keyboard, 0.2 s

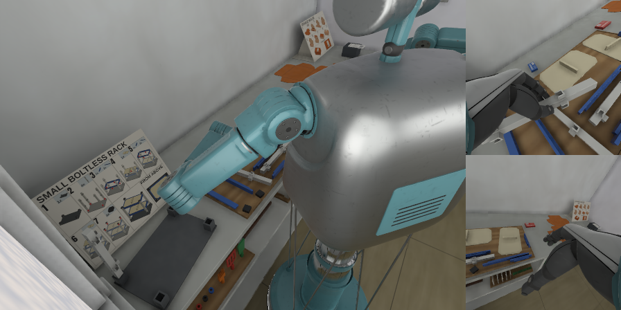R 495 481 985, -40 92 -4, -13 -2 99, 96, tips 15 -12 123, 21 106 124, 4 106 125. L -39 702 823, 43 90 11, 58 -19 -79, 15, tips 15 -31 125, 21 -61 126, 4 -61 125. Base. Camera 835, -4 65 76, 100 6 0

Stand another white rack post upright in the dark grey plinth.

L> a27 r11 s35 k5 q2 x14
